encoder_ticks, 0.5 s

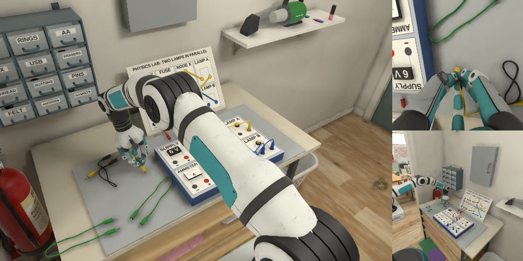R joints -6 68 55 -8 72 -23, 697 39 60, -25 -15 -96, 81 51 -29, 4, tips 0 -8 147, 10 -2 147, 5 10 148, -5 10 148, -11 -2 147. Torso joints 729. Base. Camera -35 255 811, 66 -41 -63, -52 -85 1
1976,2822,2676,1962,2869,1791,4,0,-8,147,10,-2,147,5,10,148,-5,10,148,-11,-2,147,729,0,0,2048

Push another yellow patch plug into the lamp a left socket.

1976,2822,2676,1962,2869,1791,0,0,-3,144,-2,-1,142,0,-4,139,-1,0,142,-1,-1,143,729,0,0,2048
